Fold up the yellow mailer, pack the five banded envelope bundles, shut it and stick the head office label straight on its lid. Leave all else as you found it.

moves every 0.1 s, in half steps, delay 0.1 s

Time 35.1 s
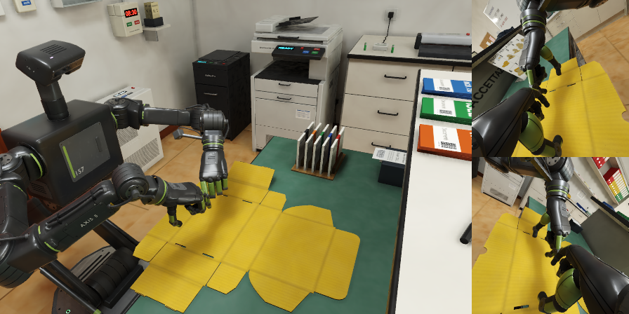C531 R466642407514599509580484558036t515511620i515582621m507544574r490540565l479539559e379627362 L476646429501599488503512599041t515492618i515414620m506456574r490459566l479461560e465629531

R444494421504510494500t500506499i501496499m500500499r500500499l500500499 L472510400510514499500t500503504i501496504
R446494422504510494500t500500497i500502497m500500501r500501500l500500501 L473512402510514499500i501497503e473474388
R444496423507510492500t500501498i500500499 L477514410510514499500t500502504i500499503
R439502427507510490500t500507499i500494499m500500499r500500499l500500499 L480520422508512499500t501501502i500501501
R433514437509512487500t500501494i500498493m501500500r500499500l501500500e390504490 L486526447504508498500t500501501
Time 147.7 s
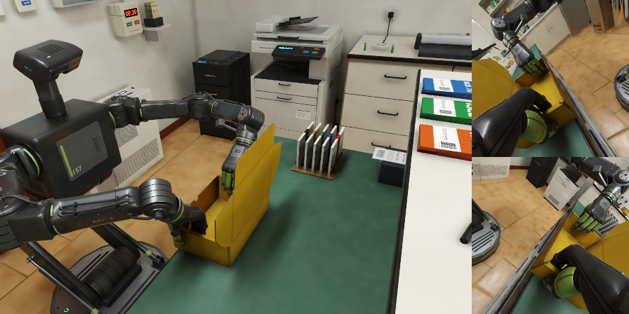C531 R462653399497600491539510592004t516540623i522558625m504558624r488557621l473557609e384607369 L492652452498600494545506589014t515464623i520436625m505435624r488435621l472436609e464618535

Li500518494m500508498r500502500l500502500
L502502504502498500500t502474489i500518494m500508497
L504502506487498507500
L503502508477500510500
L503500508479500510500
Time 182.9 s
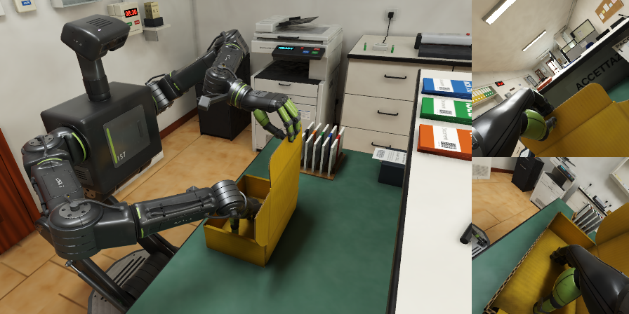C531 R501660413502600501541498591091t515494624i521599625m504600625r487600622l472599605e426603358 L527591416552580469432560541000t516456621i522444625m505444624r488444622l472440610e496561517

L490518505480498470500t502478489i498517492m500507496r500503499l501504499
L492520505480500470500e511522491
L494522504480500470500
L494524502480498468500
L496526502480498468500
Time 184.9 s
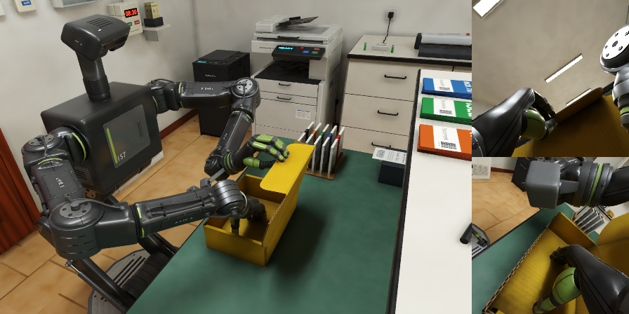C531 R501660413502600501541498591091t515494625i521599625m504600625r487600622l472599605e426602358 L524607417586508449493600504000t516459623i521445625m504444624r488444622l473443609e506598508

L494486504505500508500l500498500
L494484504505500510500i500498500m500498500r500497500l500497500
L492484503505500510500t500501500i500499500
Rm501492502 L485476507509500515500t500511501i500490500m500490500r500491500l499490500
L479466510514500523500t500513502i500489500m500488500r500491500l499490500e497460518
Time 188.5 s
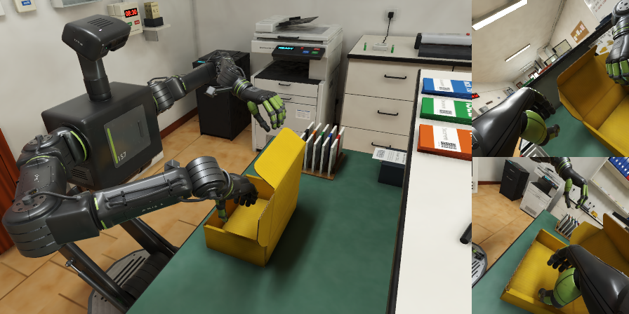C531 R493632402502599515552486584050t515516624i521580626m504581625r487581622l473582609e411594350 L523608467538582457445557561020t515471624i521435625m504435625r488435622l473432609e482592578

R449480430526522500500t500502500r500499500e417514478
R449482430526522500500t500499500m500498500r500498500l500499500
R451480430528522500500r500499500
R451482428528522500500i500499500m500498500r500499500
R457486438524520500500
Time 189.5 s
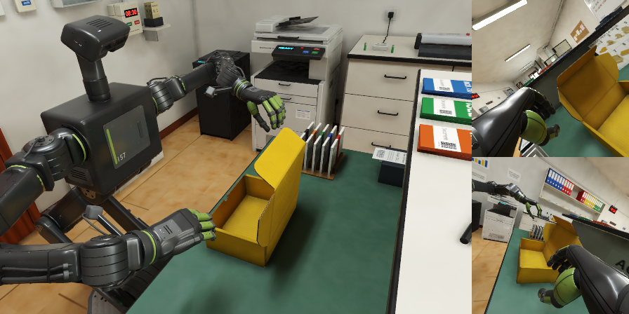C531 R472624372514585551575457551047t515516624i521578626m504578625r487578622l473581609e377603343 L523608467538582458445557561020t515471624i521435625m504435625r488435622l473432609e482592578

hold
L496492498504496504500
L494484496507490509500i500501500l500501500
L492474495513484513500m500501500
R498498500 L492470497517478517500m500501500r500501500l500501500e523446460
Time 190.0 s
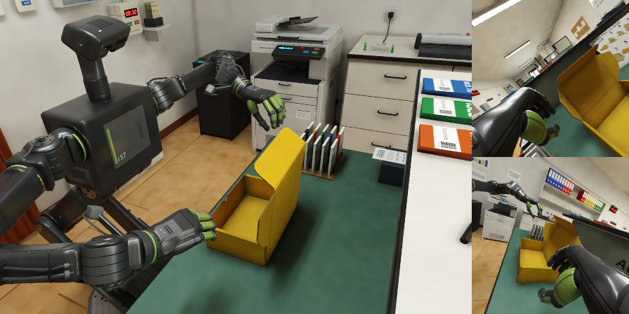C531 R473624372514585551575458551047t515516624i521578626m504578625r487578622l473581609e377603343 L522607466537584461441554560020t515471624i521435625m504435625r488435622l473433609e483590576

L498472506519476519500t500496499i500503499
L506480523517478519500t500501500i500501500l500501500
L520500552513486515500t500497499i500502499m500501499
L534518575507494509500t500493498i500504499m500502499
L542528585504498504500t501488497i499506498m500503499
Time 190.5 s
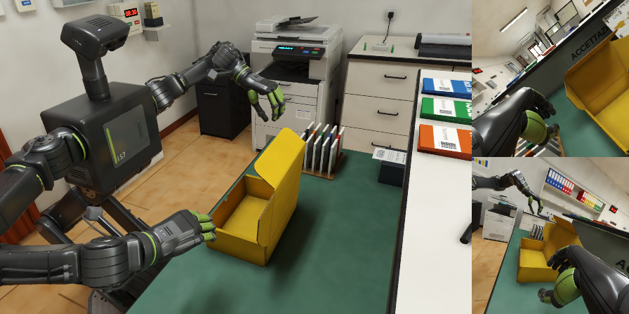C531 R472625371514585551575458551047t515516624i521578626m504578625r487578622l473581609e377602343 L523602472527594481423533554017t515470624i521438625m504436625r488436622l473434609e486581571

L542532585502500502500t500502501i500498501m500500501r500501500
L542532583502502502500t500502501i500499501m500500501
L544534582t499508503i500496502m500499501
L553538572502498500500
L560542561502496500500i500498500
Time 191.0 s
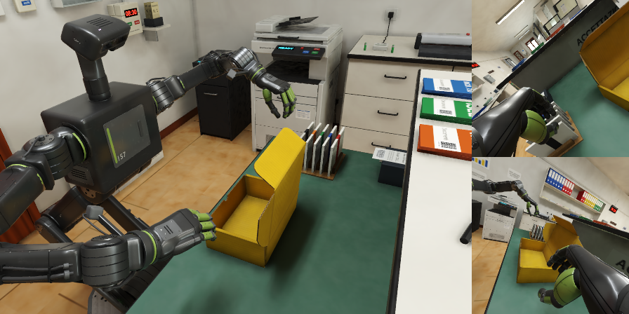C531 R473624372514585551575458551047t515516624i521578626m504578625r487578622l473581609e377602343 L535611495524595483422530554013t515466623i521439625m504437625r488437622l473434609e474594585

L571544544500494500500
L574544528500490500500
L561538517502490500500
L543526509500494498500
L522512504500496498500
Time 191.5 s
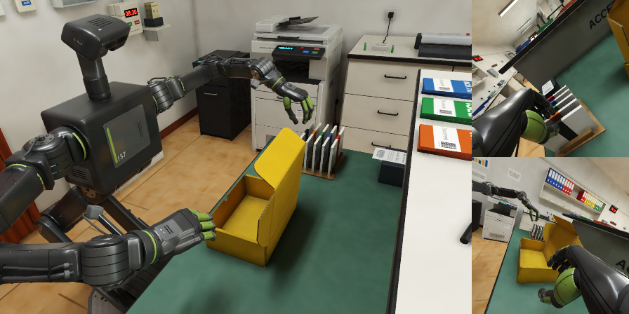C531 R473624372514585550575458551047t515516624i521578626m504578625r487578622l473581609e377602343 L553623507524596485418528550017t515470625i521437625m504437625r488437622l473434609e474597585

hold
hold
hold
L498498502
hold
L498508500
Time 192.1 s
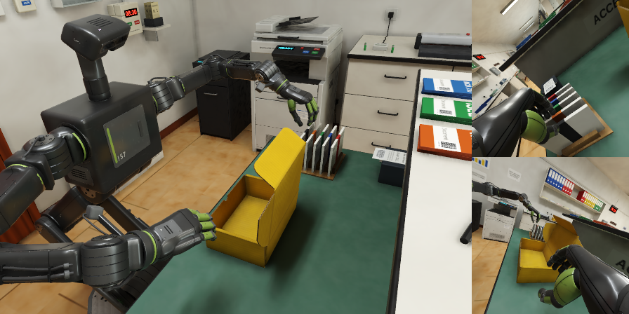C531 R473624372514585550575458551047t515516624i521578626m504578625r487578622l473581609e377602343 L556625507525596486417529548017t515470625i521437625m504437625r488437622l473434609e475597584

L496520496
L496532496500502500500
L498538498t500497499r500501500l500502500
L498536500500504500500t500498500i500501500m500501500
L498526500498506500500t500496500i500504500m500503500r500503500l500504500
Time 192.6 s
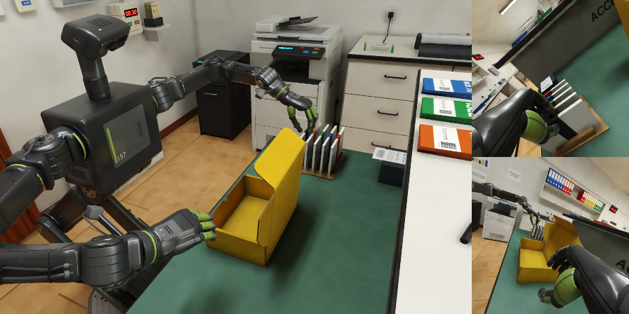C531 R473624372514585550575458551047t515516624i521578626m504578625r487578622l473581609e377602343 L556632507525596485418529549017t515469625i521437625m504437625r488437622l473435609e475598585

L500514500498508500500t501492498i500503499m500502499r500503500
L502502498500508498500t502483494i500508497m500505498r500503500l500503500
L500498498500508500500t502477491i500511496m500506497r500502500
L498498498500506500500t500501500i500501500m500500501r500504500l500503500
Lt500492497i499507498m500502499r500503500
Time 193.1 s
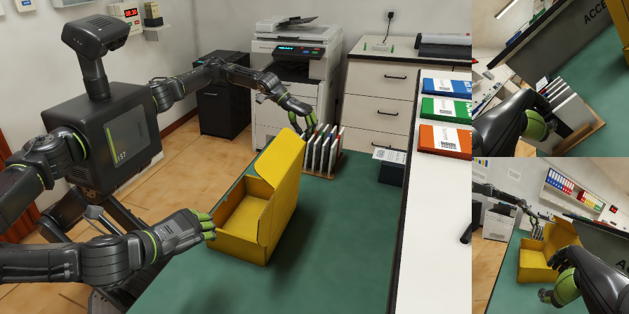C531 R473624372514585550575458551047t515516624i521578626m504578625r487578622l473581609e377602343 L556636506524596483421529554003t516459622i521441624m504441624r488441622l473439609e475599585

L498496500t502482492i499513495m500505498
Lt502476489i499515494m500506497
Lt503475488i499515494r500505498
Li499516494m501507498l500502500
Lt502475488i500517493m501507497
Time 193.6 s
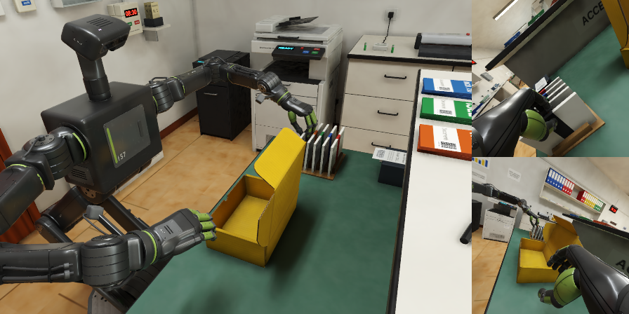C531 R473624372514585550575458551047t515516624i521578626m504578625r487578622l473581609e377602343 L556636506524596483422529555002t516458622i520441625m504442624r487443622l473441609e475599585

Li500518493r501505498l500502499
Ll500502499
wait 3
L500484500
L500466500
L498448500e500486496
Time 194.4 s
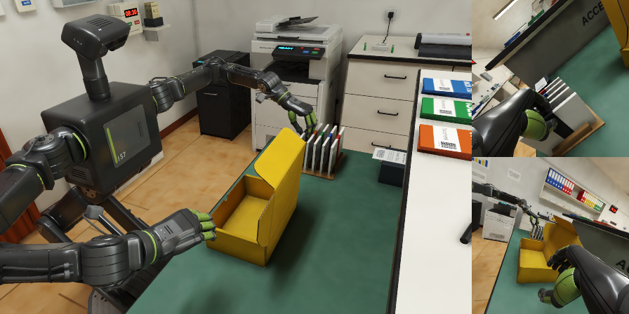C531 R473624372514585550575458551047t515516624i521578626m504578625r487578622l473581609e377602343 L556635506523596483422529555002t516459623i521442625m504443624r487444622l472442609e475599585

L498434500e502482496
L498428502
L494432502
L478432496
L461432491
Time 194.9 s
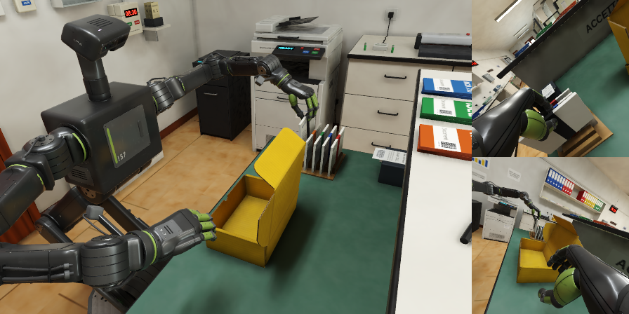C531 R473624372514585550575458551047t515516624i521578626m504578625r487578622l473581609e377602343 L556619506524596483422529555001t516459623i521441625m504443624r488445621l473444609e476595584

L439440483
L426452470
L427470452
L435486435498498500500
L444496423e524468474
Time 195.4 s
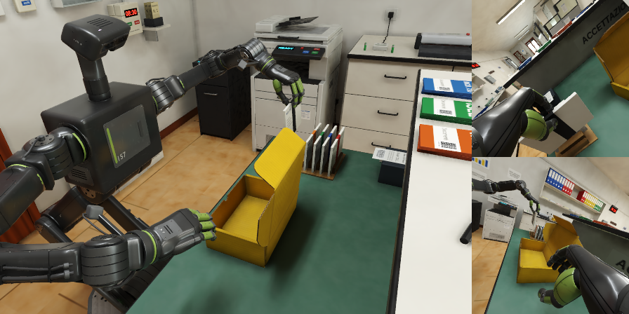C531 R472624372514585550575458551047t515516624i521578626m504578625r487578622l473581609e377602343 L540605499524596483422530555001t516459623i521441625m504443624r488445621l473444609e475593584

L448502418498498498500
L448504418
L448508418
L452506418498500498500
L454506418496498496500e537456433
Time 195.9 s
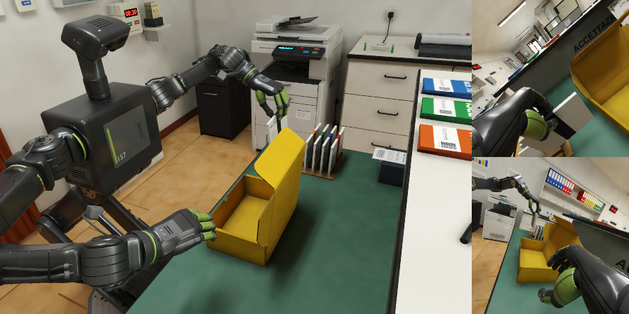C531 R473624372514585550575458551047t515516624i521578626m504578625r487578622l473581609e377602343 L526606476526595482421531553001t516459623i521441625m504443624r488445621l473444609e485584573

L458506417496498496500
L459506413496500496500t500475488i499518492m500505498r501503499
L463508413494500494500
L467508413495498492500
L469508413495498492500e522474397
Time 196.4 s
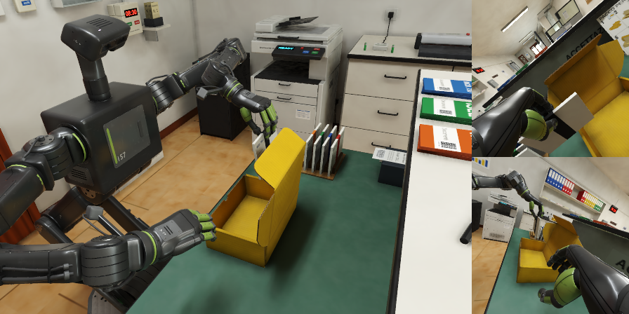C531 R473625372514585550575458551047t515516624i521578626m504578625r487578622l473581609e377602343 L515609452530593480422536551002t516459623i522442625m504443624r488445621l473444609e496574551

L469510413495500492500e514478397
L469508413495500492500e510486394
L468508417494500494500e506494398
L473506432494500494500e500498418
L481504454e496500442
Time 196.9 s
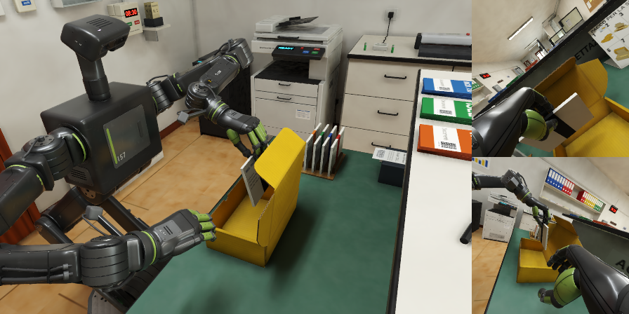C531 R472624372514585551575458551047t515516624i521578626m504578625r487578622l473581609e377602343 L508612427537590476425544549002t516459623i522442625m504443624r488445622l473444609e500569522

L492502479498500498500e498500472
hold
hold
hold
hold
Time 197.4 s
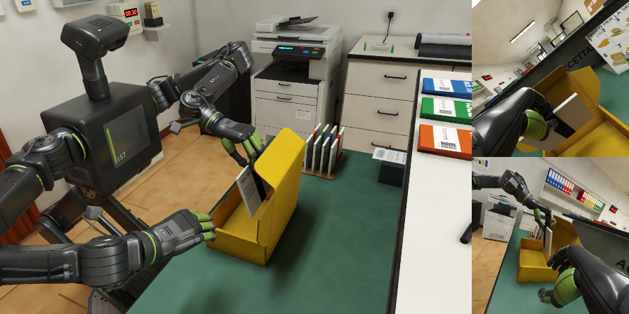C531 R472624372514585551575458551047t515516624i521578626m504578625r487578622l473581609e377602343 L506613420539589475426546548002t516459623i522442625m504443624r488445622l473444609e500569515

hold
L498496504
hold
L500496504
hold
Lr500503499l501501500
hold
L502508502498500498500
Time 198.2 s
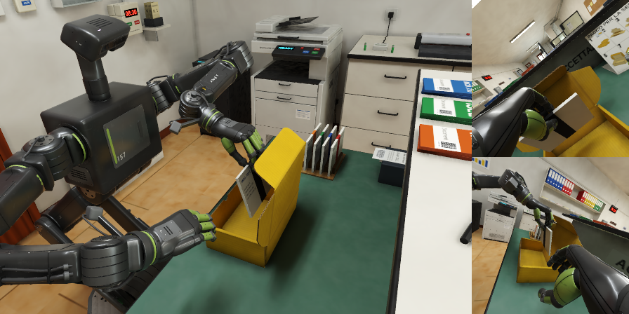C531 R472625372514585551575458551047t515516624i521578626m504578625r487578622l473581609e377602343 L506612420539589475426546548002t516459623i522442625m504443624r488445622l473444609e500569515

L506528500496500496500
L512554497494500494500
L519576493495500490500e514546477
L521584492495500490500e514548477
L521578490493500491500e514554479
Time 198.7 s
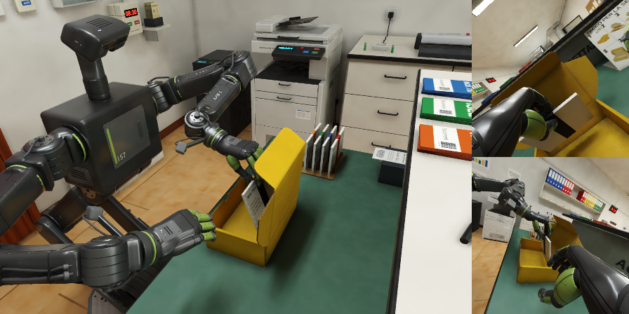C531 R473625372514585551575458551047t515516624i521578626m504578625r487578622l473581609e377602343 L509626419544585472429553546002t516459623i522442625m504443624r488445622l473444609e502576512

L514560495494500494500t499481492i498514494m500503500e509546483
L498538504496500496500t498485494i498512495m500502500r500502499l501500500e505530488
L485520507t499492498i499506498m500501500r500501500e501512490
L481514509502500502500t500499500i501500500m500500499r500499500l499500500e499508490
L483514509504500504500t501501499i501498500m500498499r500498500l499498500e500506494
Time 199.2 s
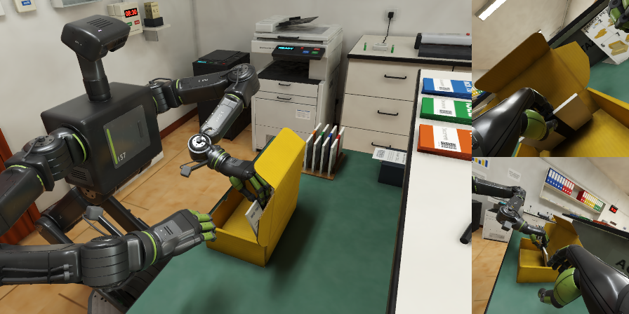C531 R472625372514585551575458551047t515516624i521578626m504578625r487578622l473581609e377602343 L510639418548582469431557545003t515461624i521442625m504443625r488444622l474444609e504586508

L487516507505500508500t501503499i501496500m500496499r500496500l499496500
L491520507509500513500t500500499i500499500m500499500r500499500l500498500
L494522506511500515500t500502500i500498500m500498500r500498500l500497500
L494522504509500515500t499509501i500494501m500494501r500491500l500491500
L494522504509500515500t499510501m500493501r500491500l499489500
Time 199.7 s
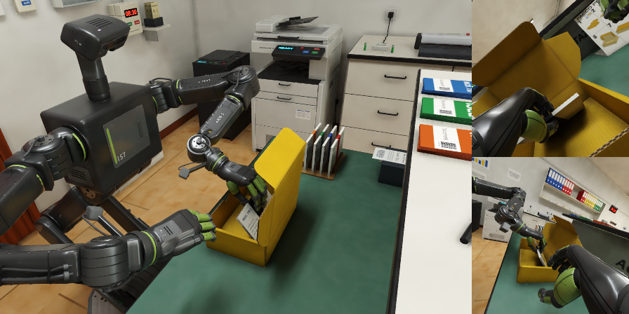C531 R472625372514585551575458551047t515516624i521578626m504578625r487578622l473581609e377602343 L507645419539589475426546548009t516463623i522438625m504440624r488441622l473440609e505587507

L496522504509500515500t499512501i499492500m500491501r500491500l500490500
L498524502509500513500i499495500r500494500l500493500
L500526502509500513500t500507500i499494500m500493500r500493500l500493500e498502494
L498524500509500515500m500496500
L496520502509500515500t500506500i500495500m500495500r500495500l500495500
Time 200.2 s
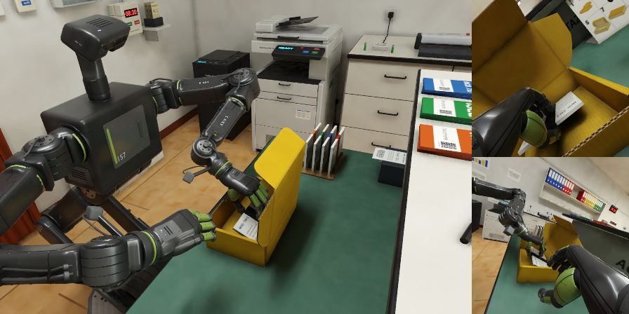C531 R472625372514585551575458551047t515516624i521578626m504578625r487578622l473581609e377602343 L506653419526595483420531552035t515478624i521428625m504428625r488428622l472426609e505589507

L492516505511500517500
L489510507511500517500r500498500
L489504507509500513500l500499500
L492500505505500508500
Lt500499500
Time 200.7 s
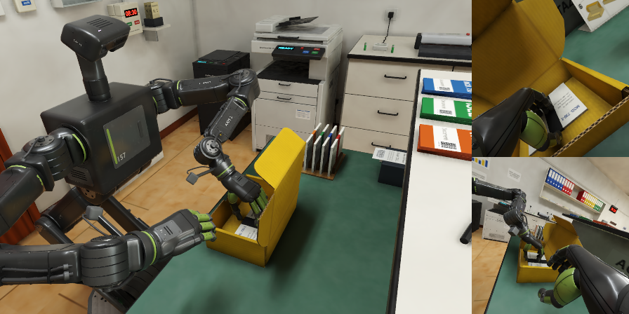C531 R472624372514585551575458551047t515516624i521578626m504578625r487578622l473581609e377602343 L503656421512599492417515554044t515483624i521424625m504424625r488424622l472422609e505589507

hold
hold
L502480500
L506460500t500499500i500501500r500501500l500502500
L508440505498498498500t500494500i500503500m500501500e495464512
L505428508496498496500t500496500i500504500m500505500r500504500l500504500e493456515
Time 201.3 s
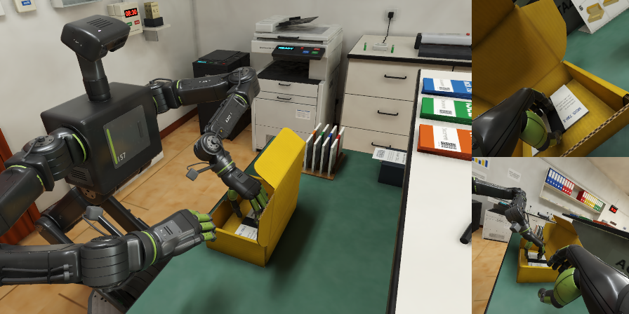C531 R473625372514585551575458551047t515516624i521578626m504578625r487578622l473581609e377602343 L503652420512599492417514554043t515482624i521424625m504424625r488424622l472422609e505587507

L501428514496498494500t501491499i500505500m500503500e493460517
L498436520496498494500t500497500i500505500m500504500r500505500l500505500e494466522
L500440526494498494500t500497500i500503500m500501500r500504500e494470528
L505442537495498492500t500489497i500507498m500504499r500505500l500505500
L514446555495500492500t500498500i500503500m500505500
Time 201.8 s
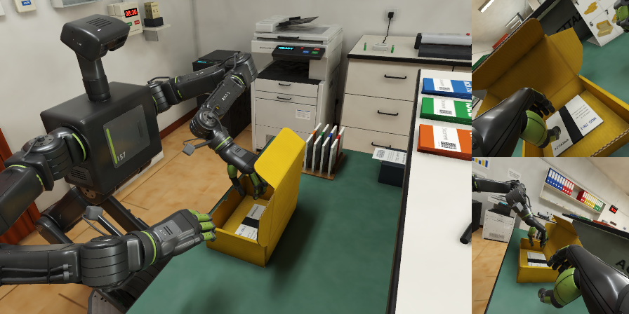C531 R472624372514585551575458551047t515516624i521578626m504578625r487578622l473581609e377602343 L504634424517598489417521551030t515475624i521431625m504429625r488430622l472428609e503577514

L522452574494502494500t500499501i500502500r500503500l500503500
L531464587496502496500t500505502i500498501m500501501e490494604
L535474591498502496500t500494499i500503499m500501499r500502500l500502500
L535478593498502496500t500499500i500501500m500502500
L537480591496504496500t500493498i500503499
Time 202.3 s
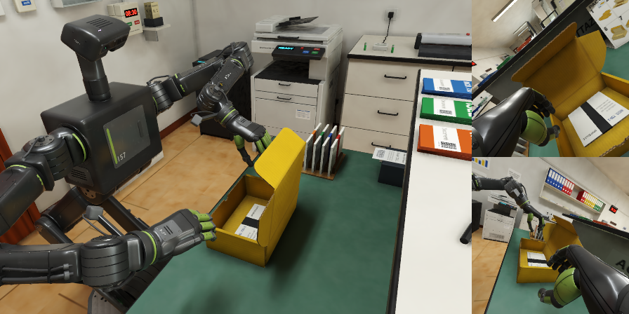C531 R473624372514585551575458551047t515516624i521578626m504578625r487578622l473581609e377602343 L511623444523596485419528551023t515472624i521434625m504433625r488434622l472432609e500575539

L539480591498504496500t500501501i500500501m500502501r500501500
L543480592498502496500t500496499i500502500m500501500r500501500l500501500e454530603
L547482588498502498500t500502501i500500501m500502500e449528590
L552486586500502500500t500495499i500503499m500503499
L556488585502502502500t500503501i500500501m500501500
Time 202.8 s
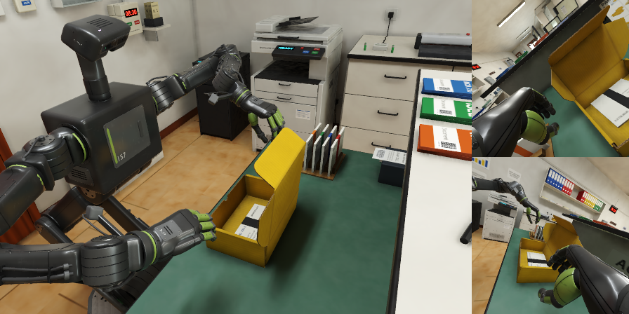C531 R472624372514585551575458551047t515516624i521578626m504578625r487578622l473581609e377602343 L523618469526595482421532553016t515467623i521437625m504436625r488436622l472434609e489583568

L558488583t500502500i500501500r500501500l501501500
L558488581502502502500t500503501i500499500
L558492579
L565502571502498500500
L573512562502496500500
